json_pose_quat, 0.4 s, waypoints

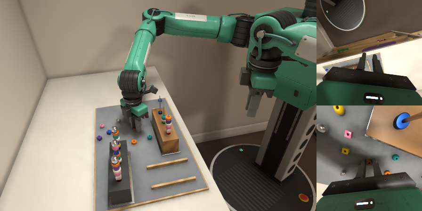R 642 -241 23, 1 0 -100, -20 98 0, 21. L 454 104 240, 1 -1 -100, 71 71 0, 20. Camera 906 372 587, -42 -70 -57, -84 54 -3
{"right": {"position": [0.642, -0.241, 0.023], "rotation": [0.003, -0.098, 0.995, 0.000], "gripper": 0.021}, "left": {"position": [0.454, 0.104, 0.240], "rotation": [0.005, 0.383, 0.924, -0.001], "gripper": 0.020}}

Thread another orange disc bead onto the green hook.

{"right": {"position": [0.640, -0.238, 0.061], "rotation": [0.004, -0.098, 0.995, 0.000], "gripper": 0.016}, "left": {"rotation": [0.006, 0.383, 0.924, -0.001]}}
